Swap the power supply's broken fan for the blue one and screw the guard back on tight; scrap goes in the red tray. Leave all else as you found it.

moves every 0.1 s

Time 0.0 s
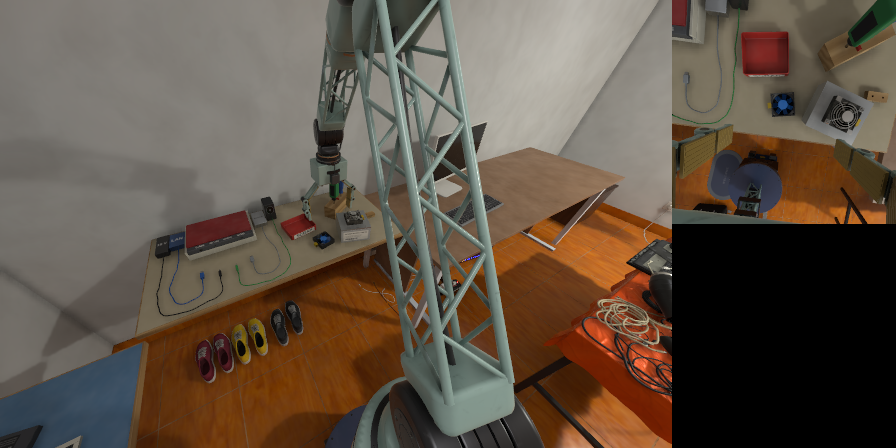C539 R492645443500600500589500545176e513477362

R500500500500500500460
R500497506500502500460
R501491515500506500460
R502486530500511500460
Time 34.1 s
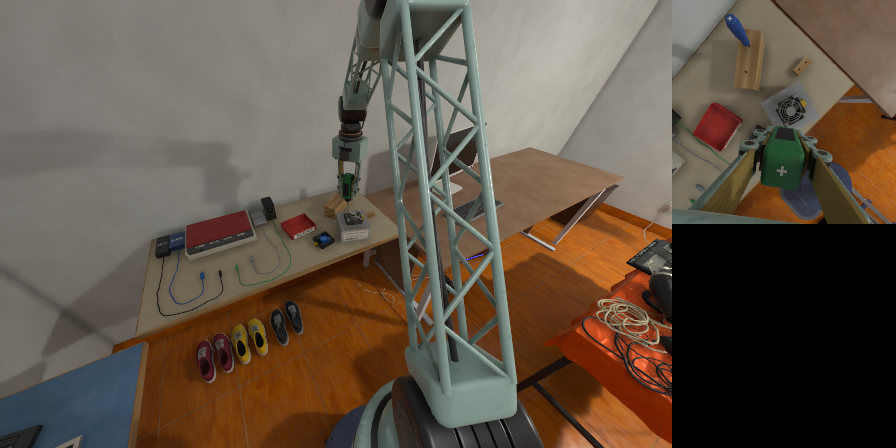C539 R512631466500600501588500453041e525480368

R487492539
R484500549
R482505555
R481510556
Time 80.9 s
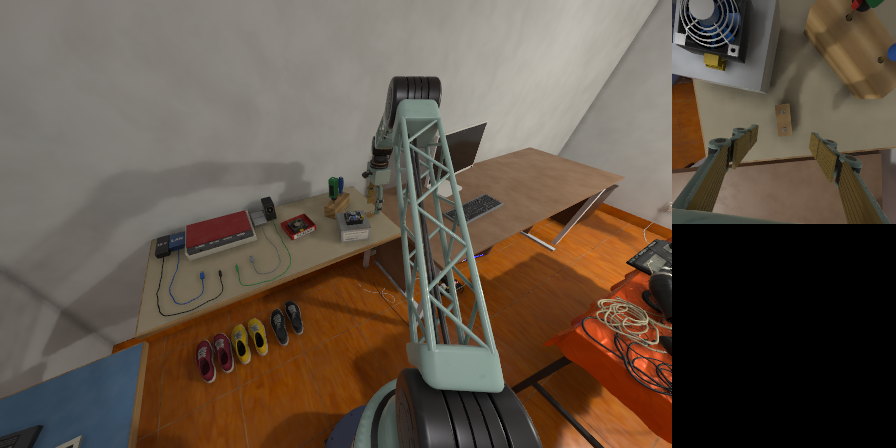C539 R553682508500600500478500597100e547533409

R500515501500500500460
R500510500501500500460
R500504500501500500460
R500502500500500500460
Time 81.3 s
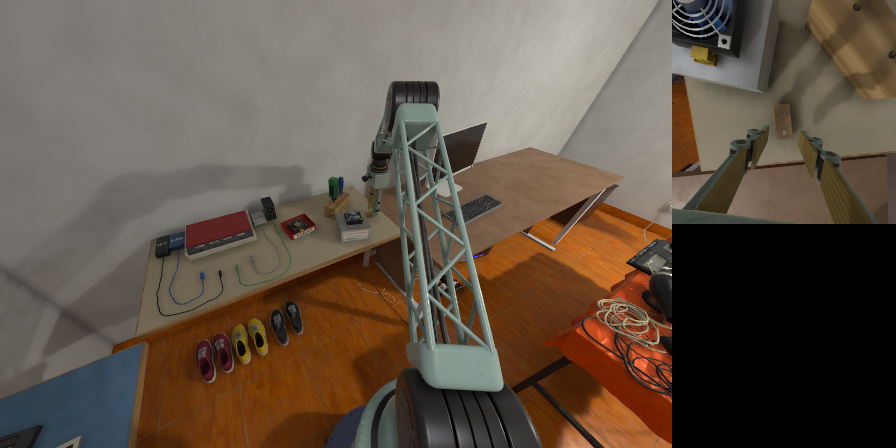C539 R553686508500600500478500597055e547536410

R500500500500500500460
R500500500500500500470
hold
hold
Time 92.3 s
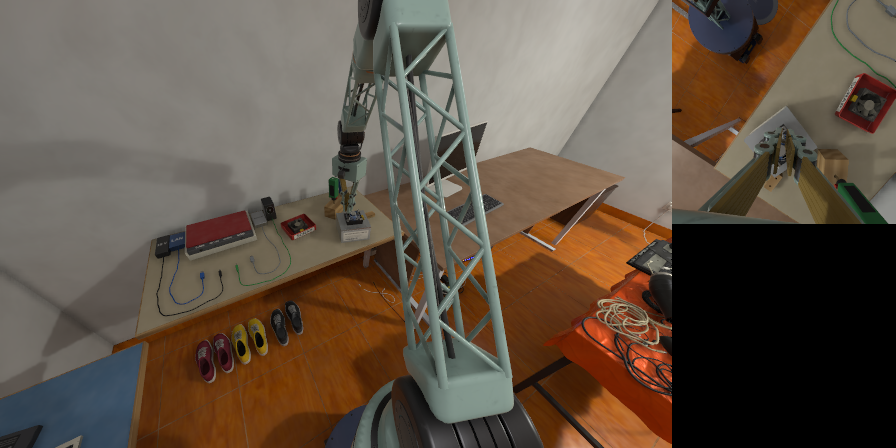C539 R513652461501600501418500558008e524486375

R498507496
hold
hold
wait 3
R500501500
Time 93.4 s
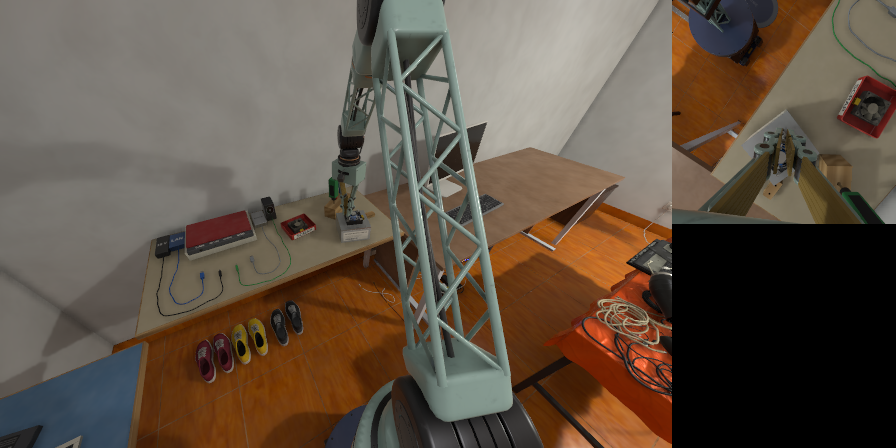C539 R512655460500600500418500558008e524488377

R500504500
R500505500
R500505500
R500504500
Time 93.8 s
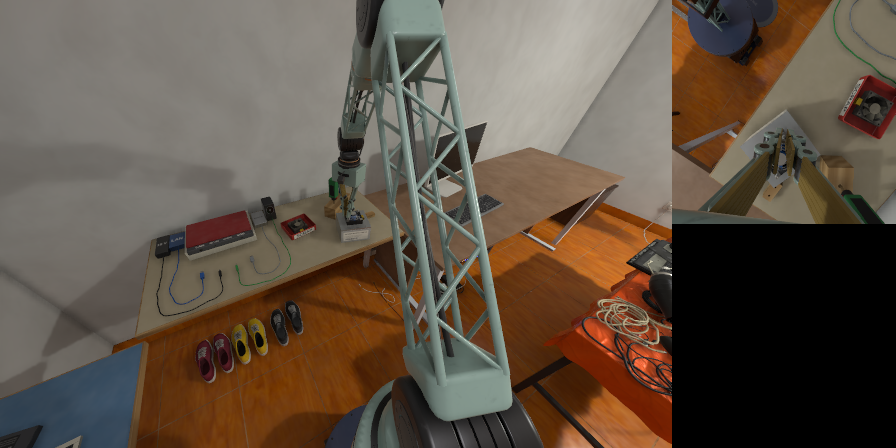C539 R512657460500600500418500558008e523489378

R500503500
R500503500
hold
R501502500
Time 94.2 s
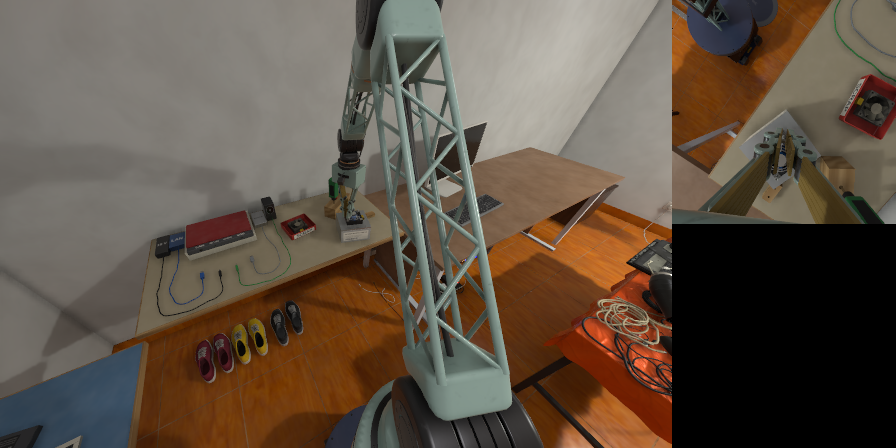C539 R512658460500600500418500558008e523490378

R501503500
R500505500
R500500500
hold
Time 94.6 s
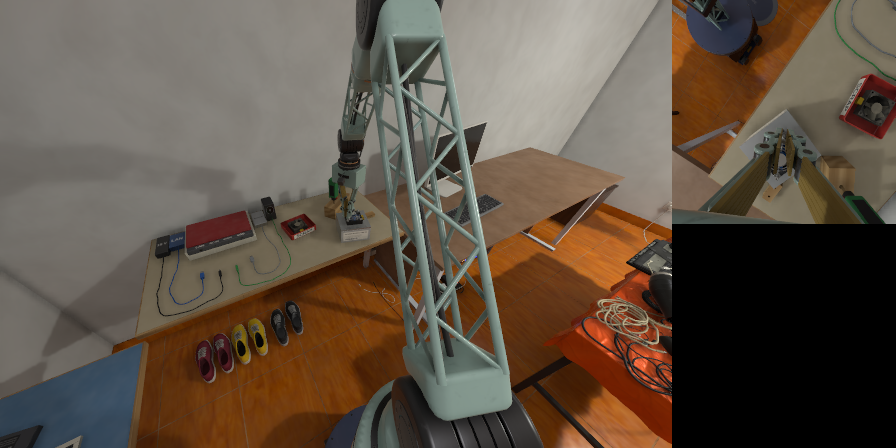C539 R513658461500600500418500558008e523490378

hold
hold
hold
hold
R499501499
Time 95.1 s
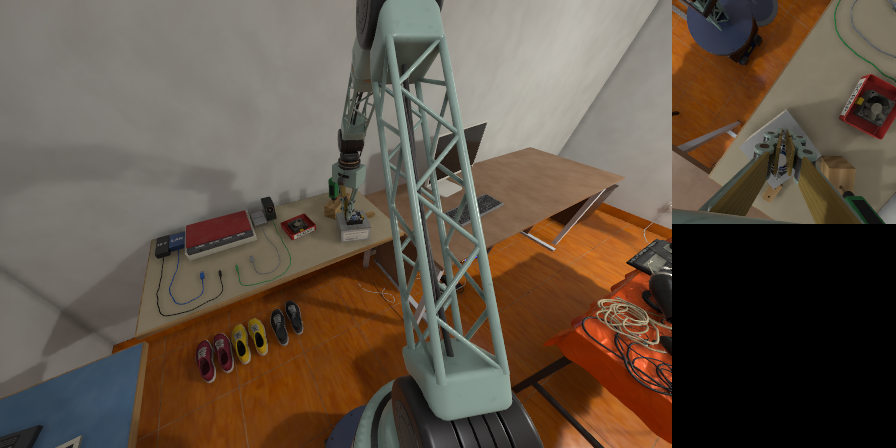C539 R513658461500600500418500558008e523490378

R498501499
hold
R500501499
R501501499
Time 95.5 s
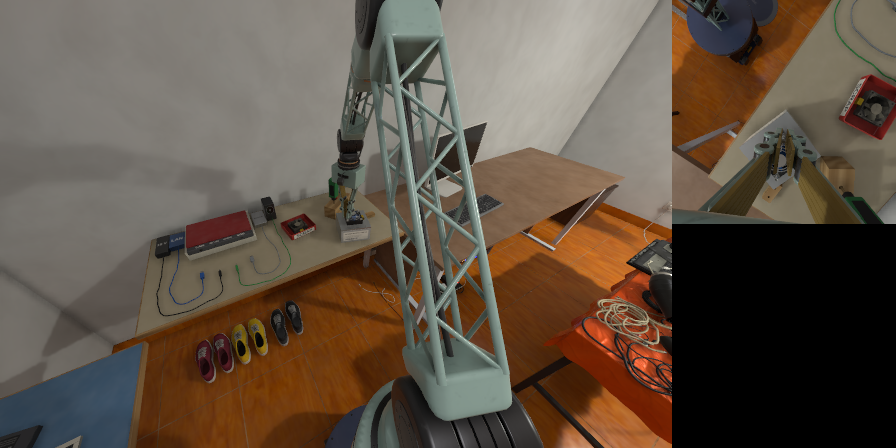C539 R512658460500600500418500558008e523490378

hold
R502501500
hold
hold
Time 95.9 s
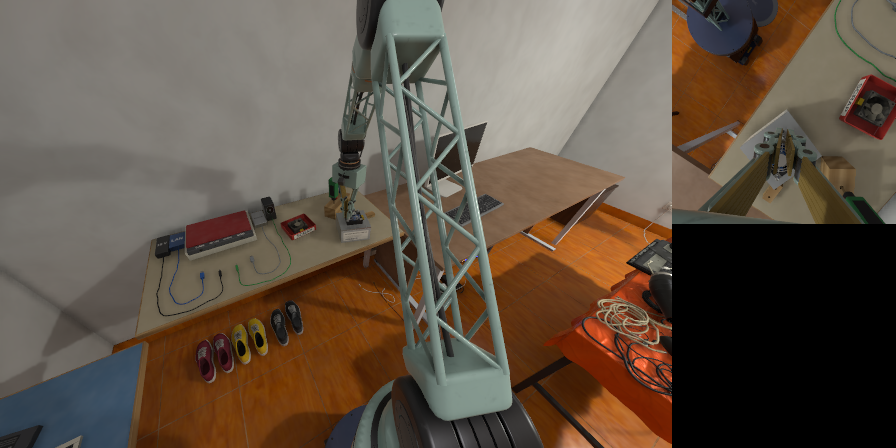C539 R513658460500600500418500558008e524490378

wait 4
R501501500
R501501501
hold
R500500502
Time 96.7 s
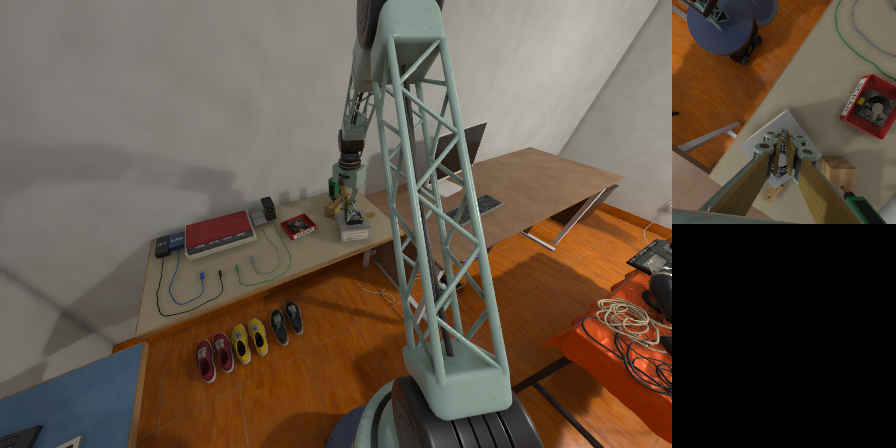C539 R513659460500600500418500558008e524490378

R499500501
R499500501
hold
hold
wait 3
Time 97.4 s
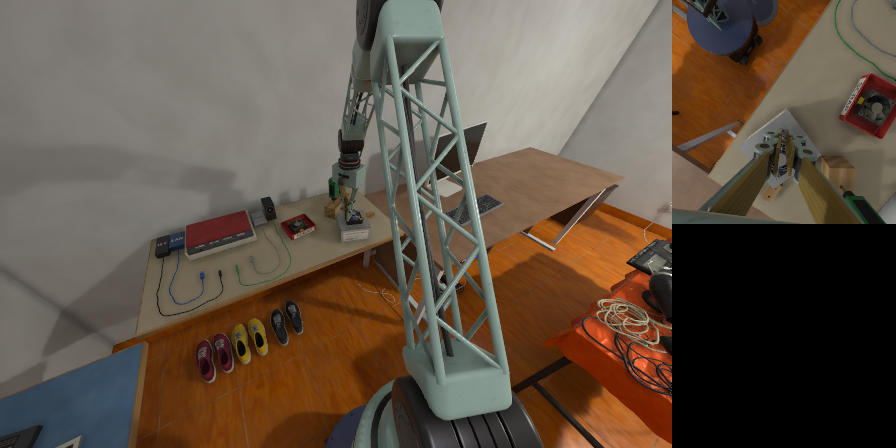C539 R513658461500600500418500558008e523490379

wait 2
R500502499
R500504499
R500506500
R500506500
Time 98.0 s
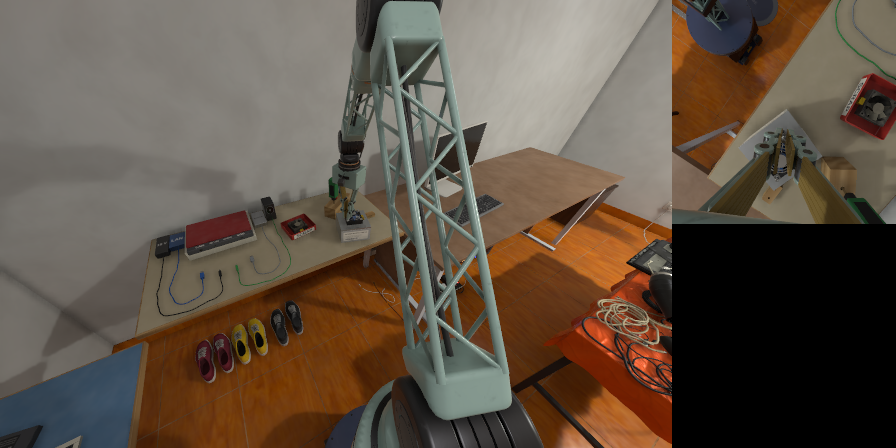C539 R513660461500600500418500558008e523491379

R500506500
R500506500
R500506500
R500506500
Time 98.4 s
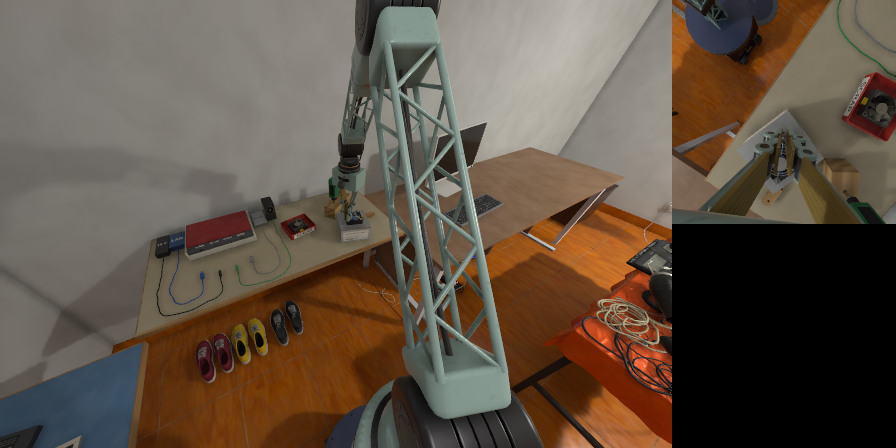C539 R513663461500600500418500558008e523492381

R500504500
hold
R500500500
hold
hold
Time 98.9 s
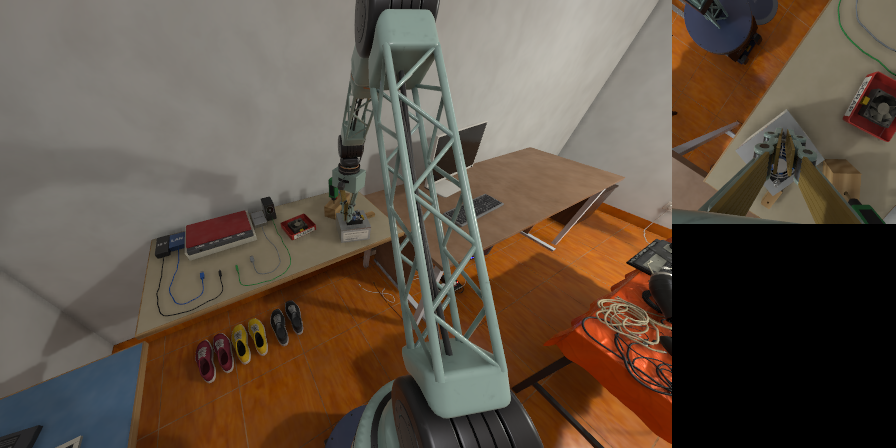C539 R513664461500600500418500558008e523493381

R500500500500500500540
R500500500500500500540
R500500500500500500540
R500500500500500500540
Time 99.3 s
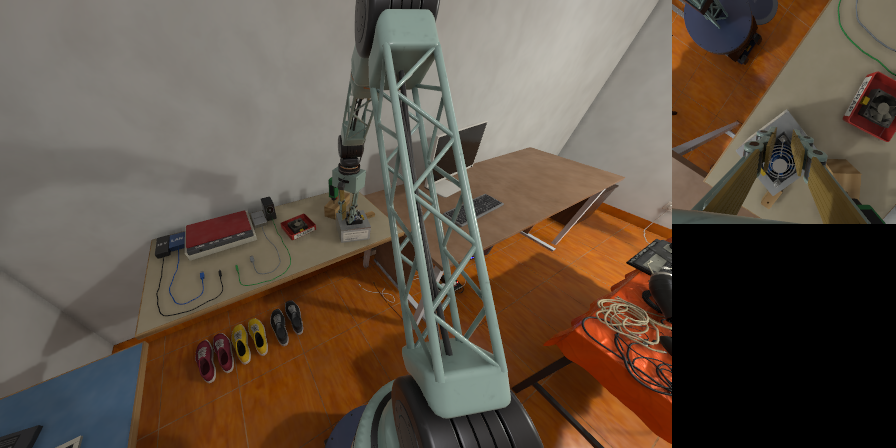C539 R513664461500600500418500558038e523493381

R500500500500500500540
R500500500500500500527
hold
hold
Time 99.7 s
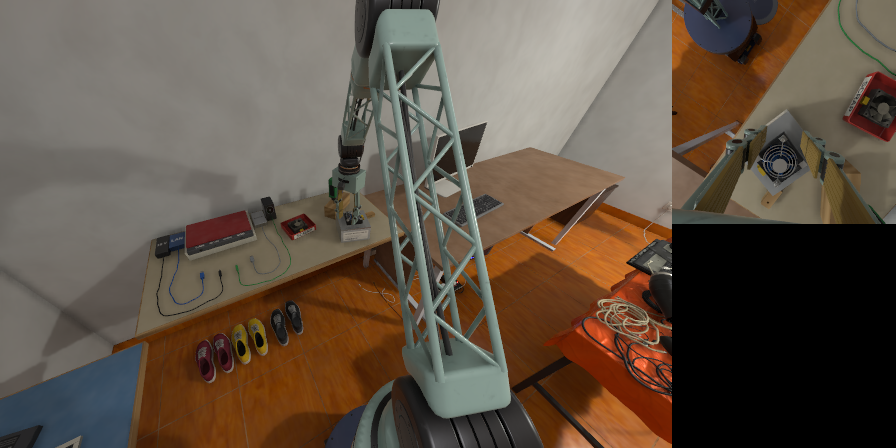C539 R513664461500600500418500558072e523493381

hold
hold
R500496500
R500485500
R499472505
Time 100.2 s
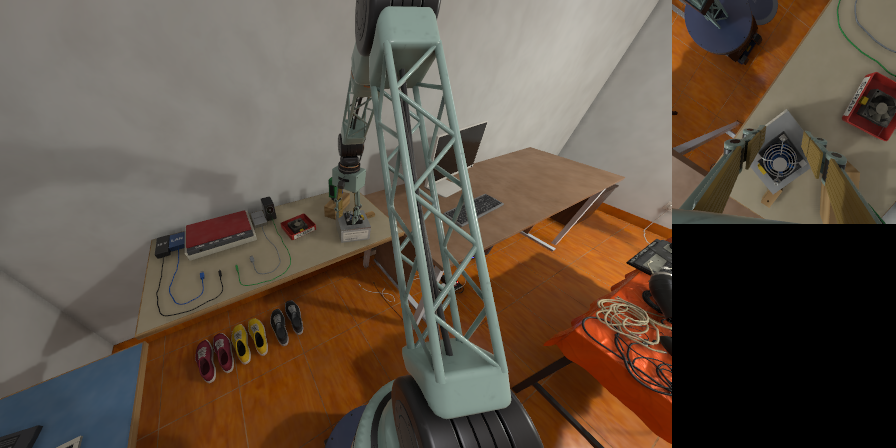C539 R513661461500600500418500558072e523491380

R494464520500499500500
R490462535499498500500
R487464544499497500500
R486467548500497500500
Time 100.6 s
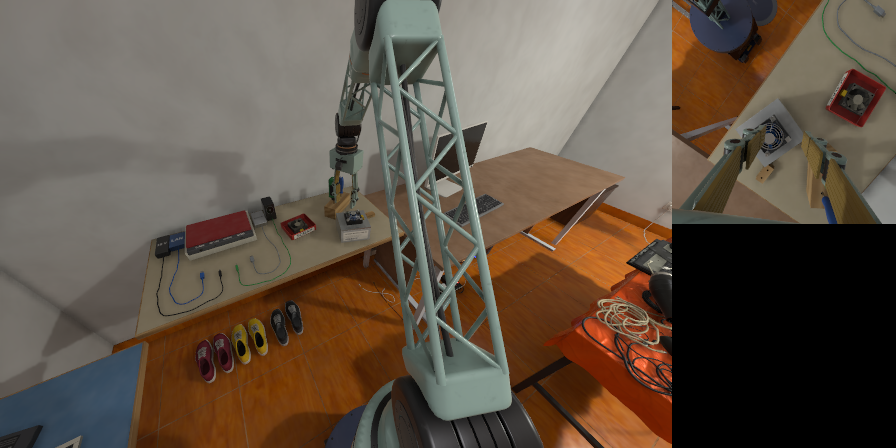C539 R509645473500600500417500556072e522491379

R485471550500496500500
R484474553501496500500
R483477554501497500500
R483480553502497501500
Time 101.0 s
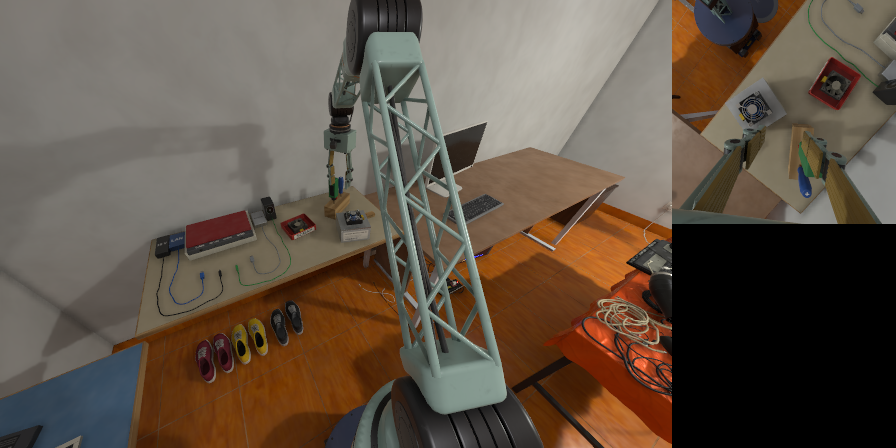C539 R503633495501600498414501552072e519502389

R484486552502496501500
R487493543
R491503530502498500500
R495507517
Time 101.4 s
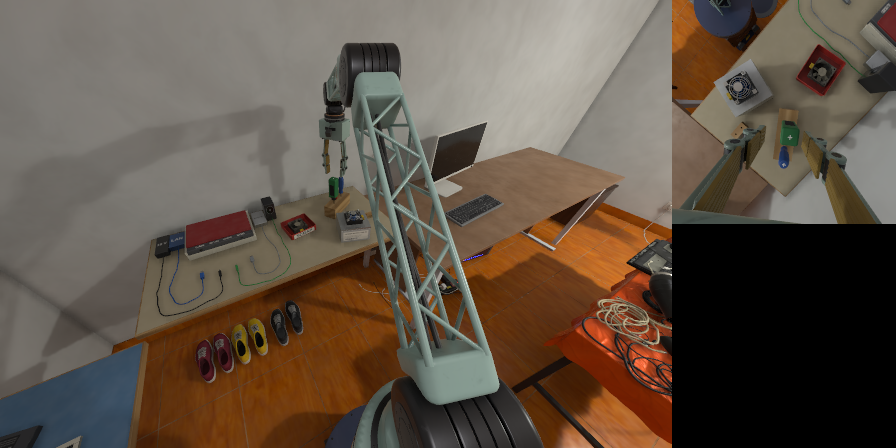C539 R498629512500600498412501548072e516518400

R498506509
R499504504
hold
hold
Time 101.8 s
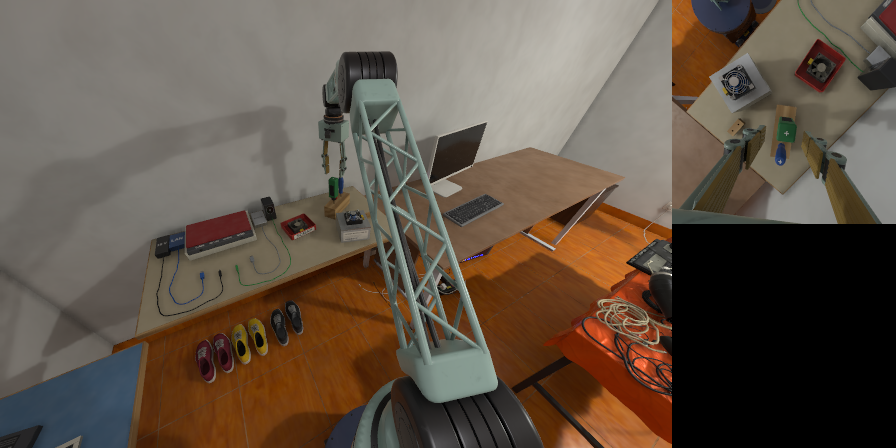C539 R497631514500600500412500548072e516521401

hold
R498512501
R497525502
R498539502
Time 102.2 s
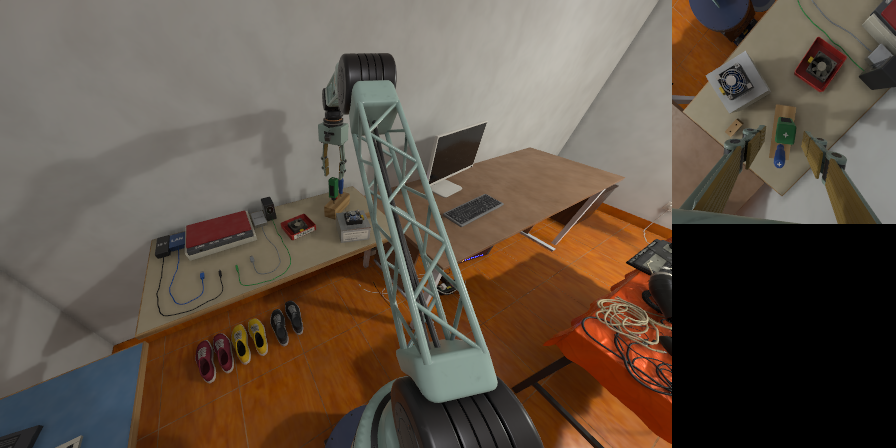C539 R497636515500600500412500548072e515522402

R500545501
R501549500
R501550499
R501544499
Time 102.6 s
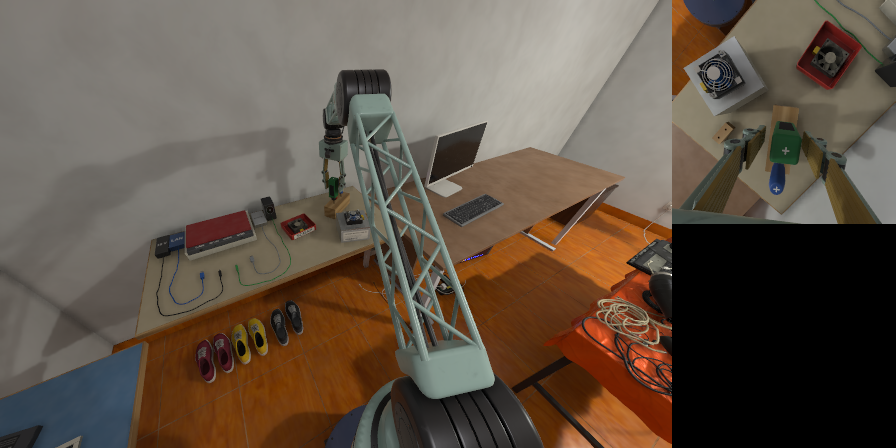C539 R497656515500600499412501548072e515530406

R502537499
R504524498
R506513497
R508504496
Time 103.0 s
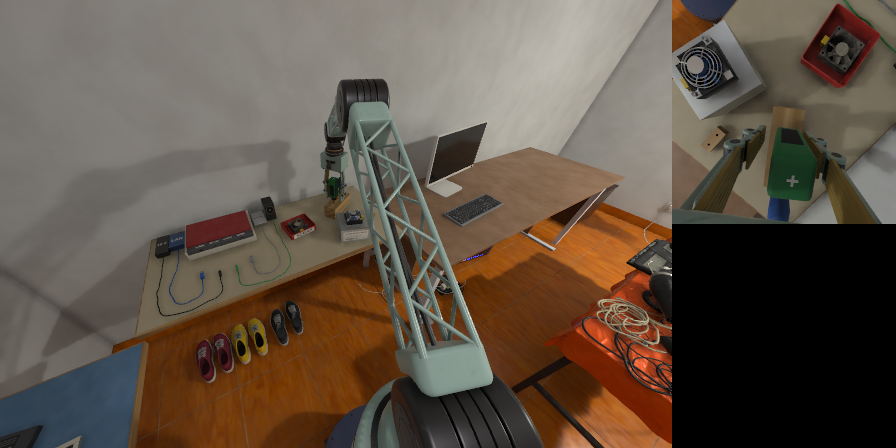C539 R498668514500600500412500548072e515534408

R509501495
R507500496
R503500498
hold
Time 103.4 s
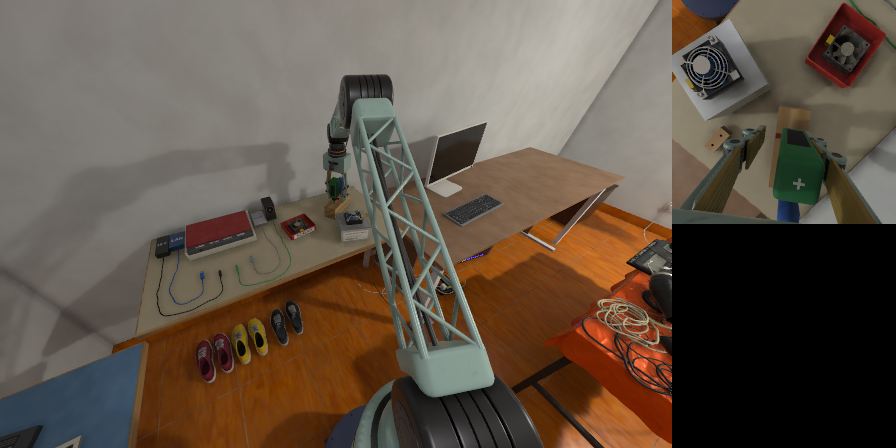C539 R501668513500600500412500548073e517532407

hold
R500500500
hold
hold
R495497503
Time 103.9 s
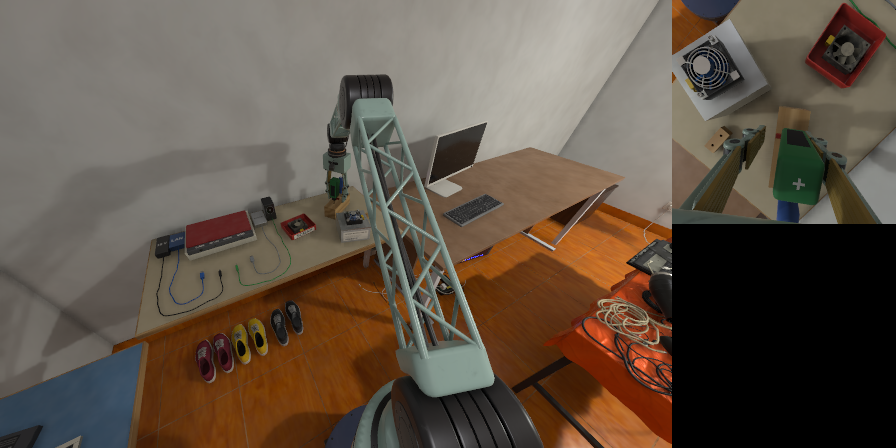C539 R501668513500600500412500548073e517532407

R490493505
R489490505
R494489503
R498492501
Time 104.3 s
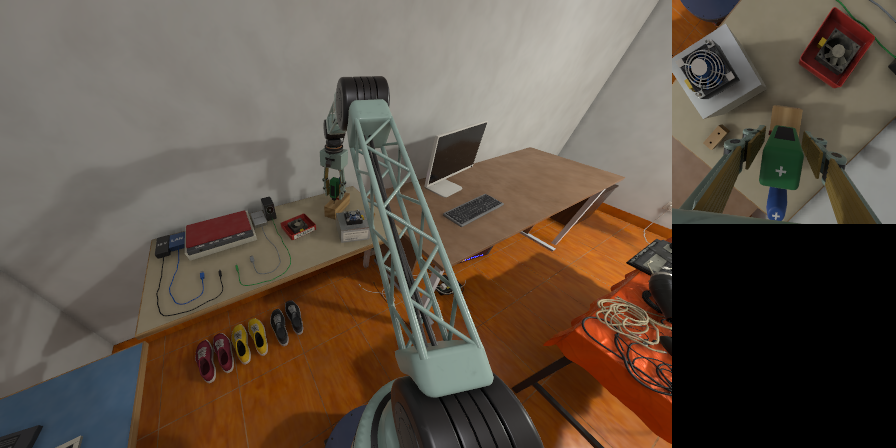C539 R497664514500600500412500548072e515533407

hold
hold
hold
hold
R500500500500500500460
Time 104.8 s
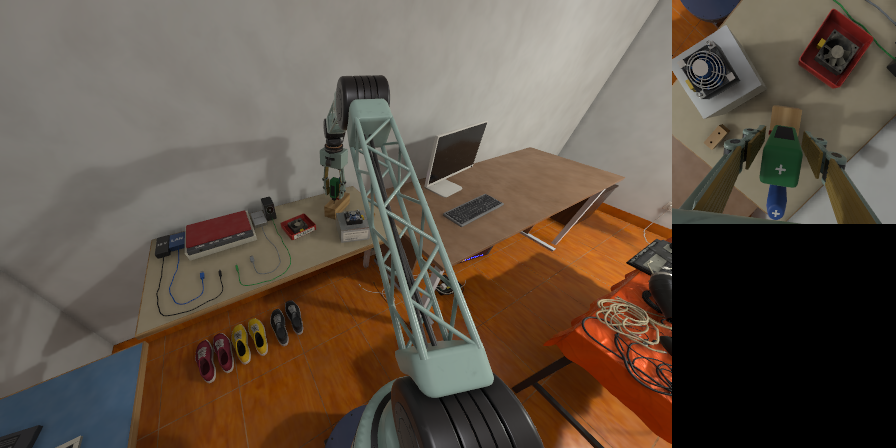C539 R497663514500600500412500548072e515532407

R500500500500500500460
R500500500500500500460
R500500500500500500460
R500500500500500500460
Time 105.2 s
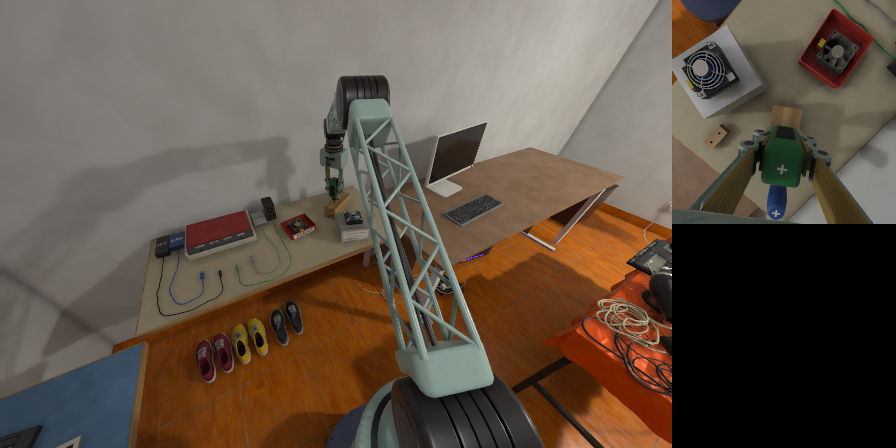C539 R497663514500600500412500548042e515532407

R500500500500500500460
R500498500500500500490
R500487501500500500490
R500472501500500501490
R500457500
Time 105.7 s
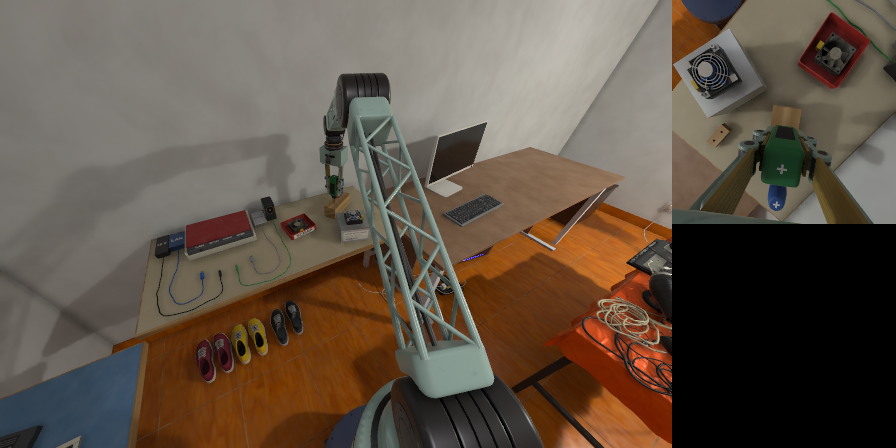C539 R497658514500600500412500548042e515530406

R501452499
R505455494500500500500
R513461487
R524467474
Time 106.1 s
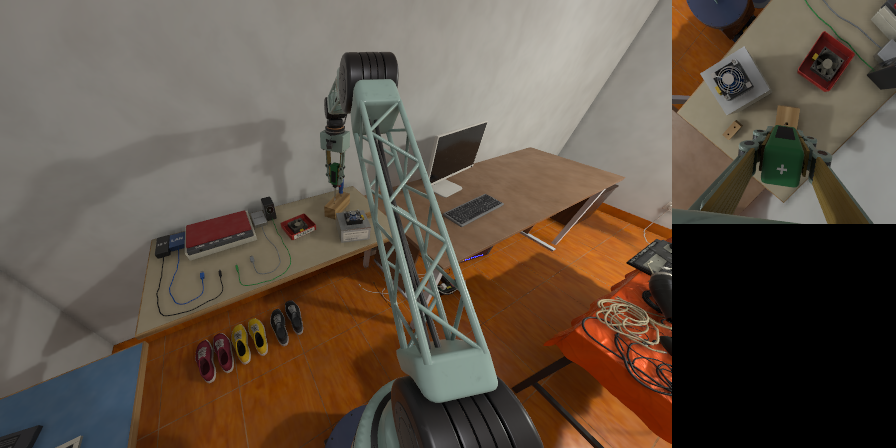C539 R500640512500600501412500548042e517519400

R534470464
R540474457
R542480456
R540488456
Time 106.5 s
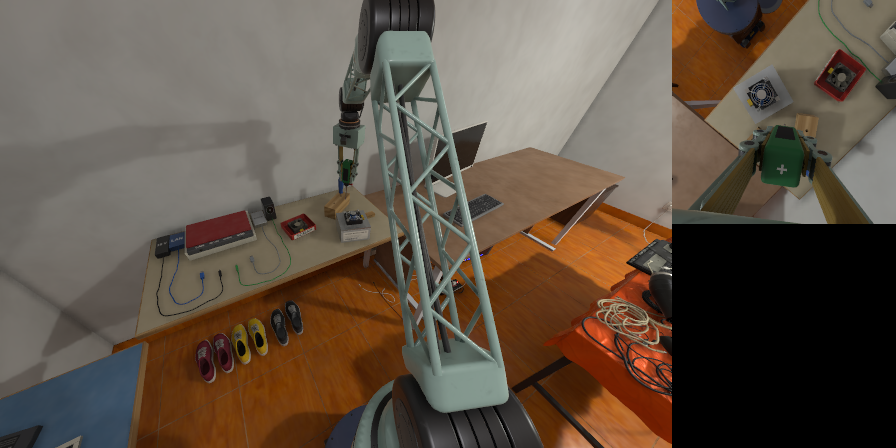C539 R515630495499600502412498548042e527497386

R537495460
R526503472
R515508485
R506509494
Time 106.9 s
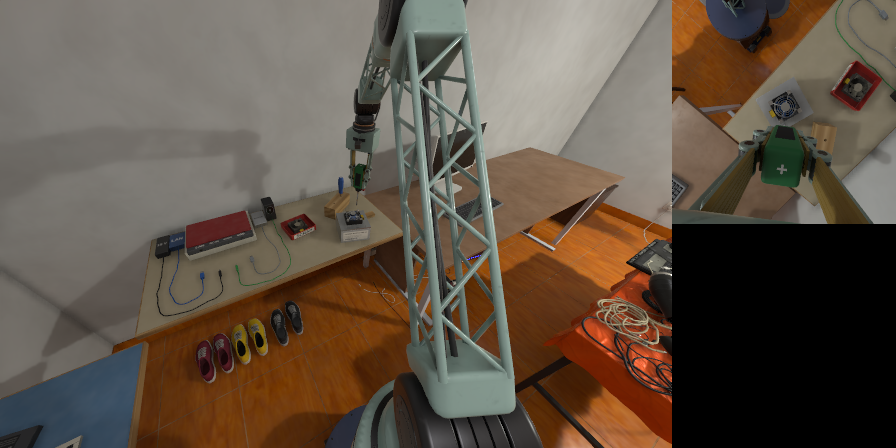C539 R527630482499600501412498548042e533489378

R503505497
R501501499
hold
hold
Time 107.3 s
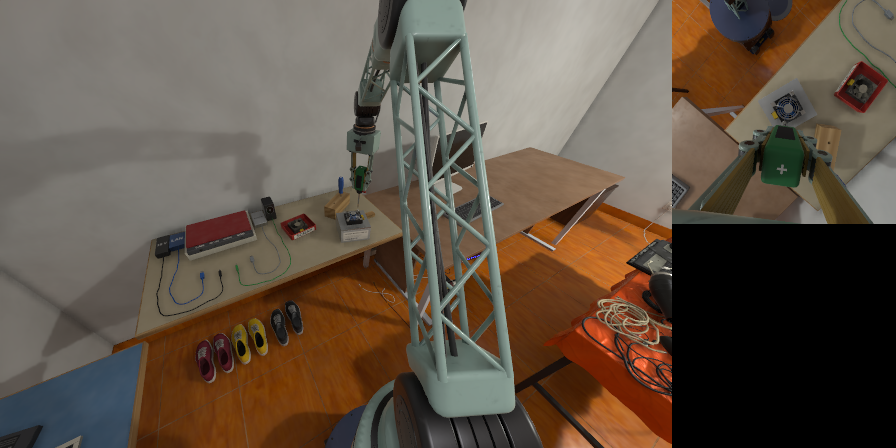C539 R528632482500600500412500548042e533489379

hold
hold
R501501500
R501505499
R501508499
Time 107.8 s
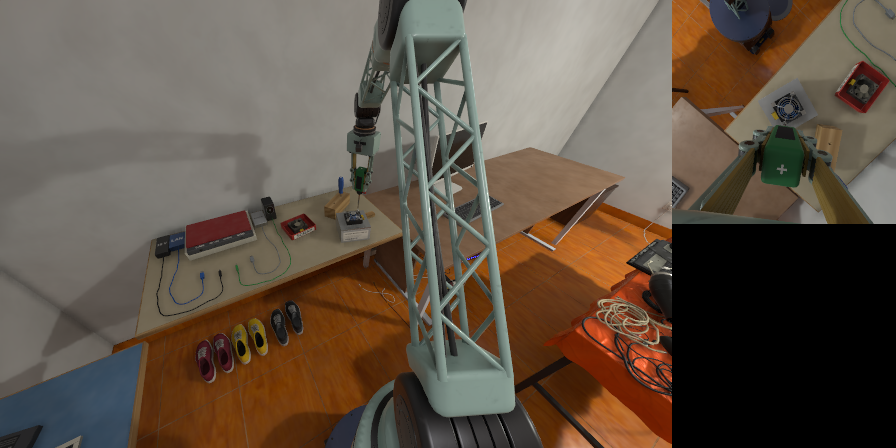C539 R528634481500600500412500548042e533490379

R501508500
R501506500
R500505500
R499506500
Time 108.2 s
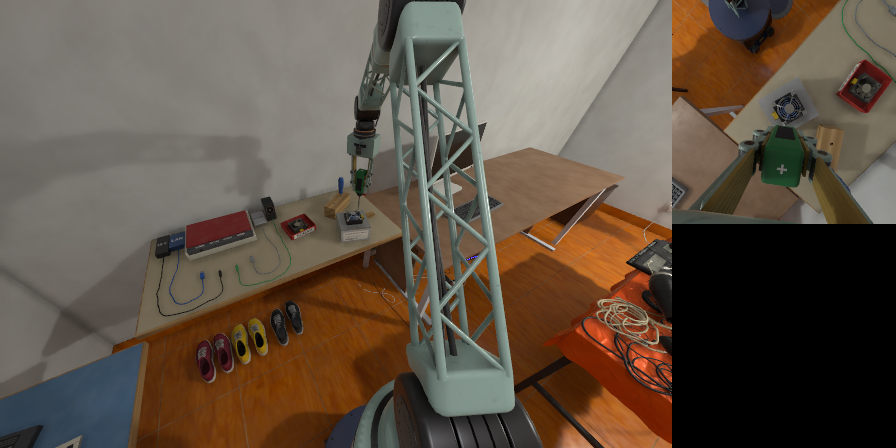C539 R528635482500600500412500548042e533491380

R499507500
hold
hold
R500507500
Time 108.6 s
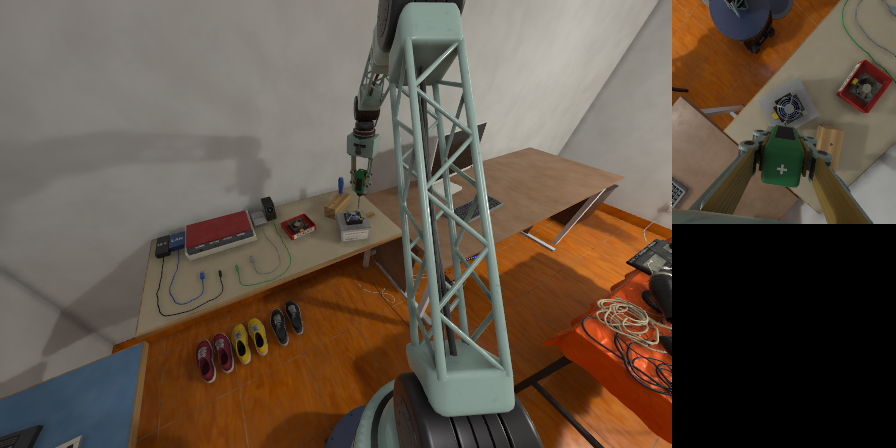C539 R528635482500600500412500548042e533491380

hold
hold
hold
R499508500
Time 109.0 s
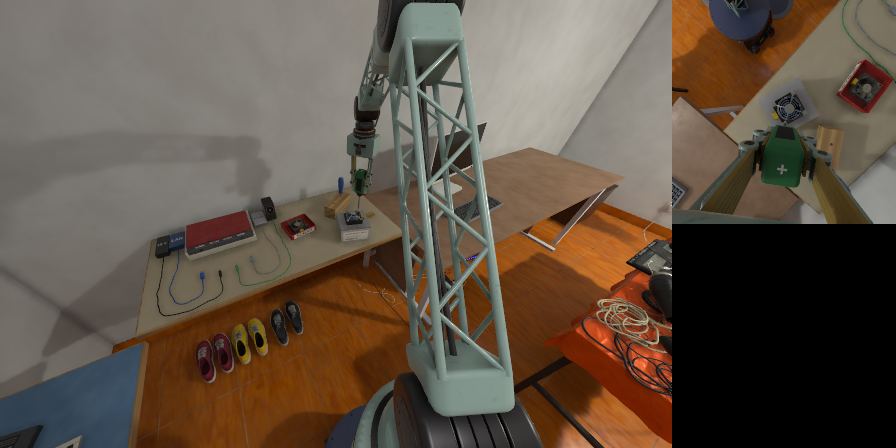C539 R528635482500600500412500548042e533491380

R500507500
hold
R500507499
hold
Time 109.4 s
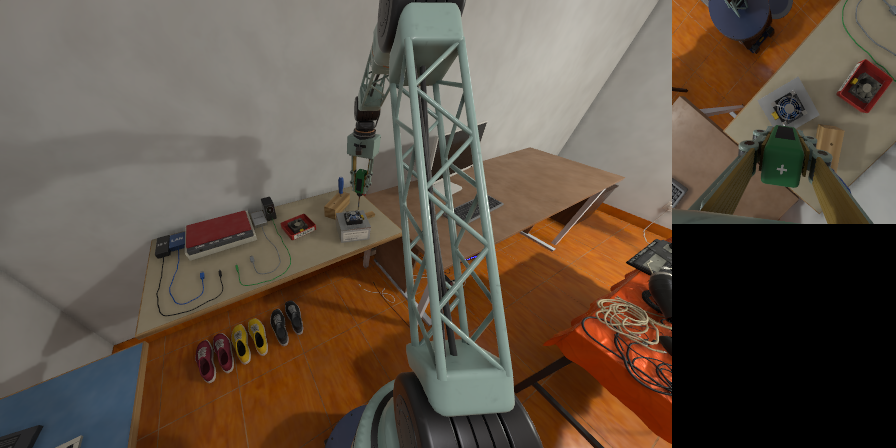C539 R528636482500600500412500548042e533491380

hold
R499507500
hold
R500507500
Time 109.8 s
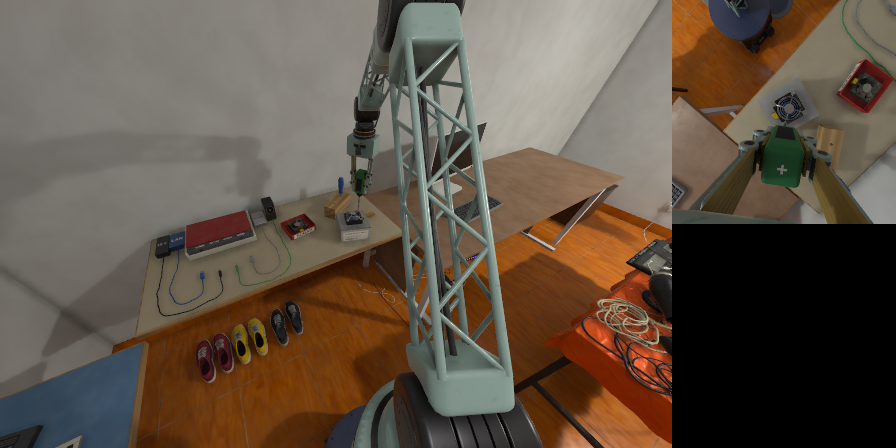C539 R528636482500600500412500548042e533491380

hold
R500508500
hold
hold
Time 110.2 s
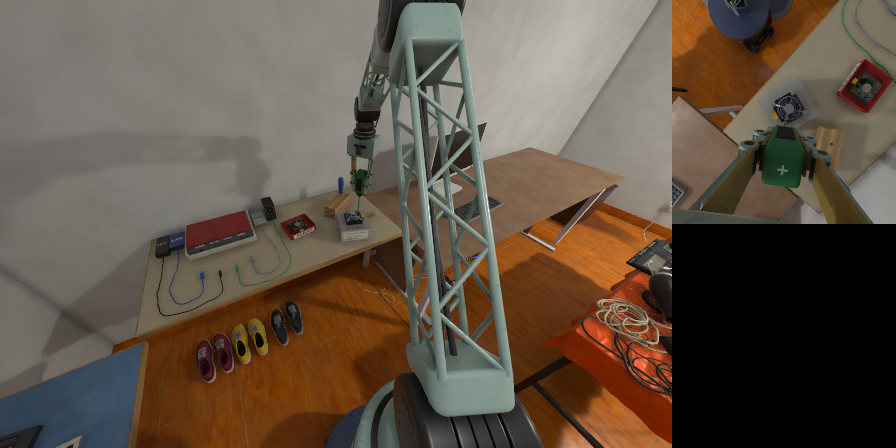C539 R528636482500600500412500548042e533491380

hold
hold
hold
hold
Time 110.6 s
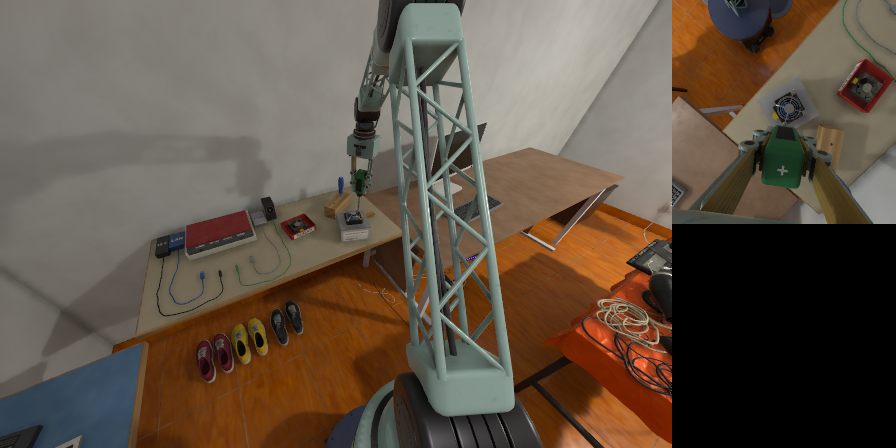C539 R528636482500600500412500548042e533491381

R500507499
hold
hold
hold
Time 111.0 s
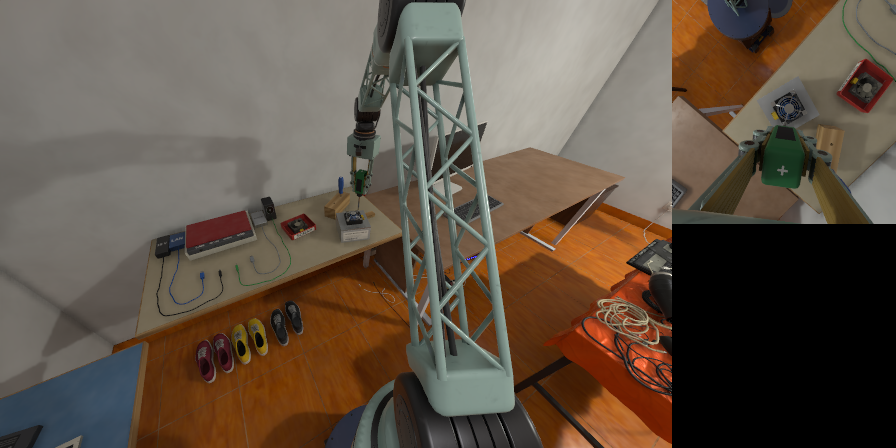C539 R528636482500600501412500548041e533491380

R500508500
hold
hold
hold
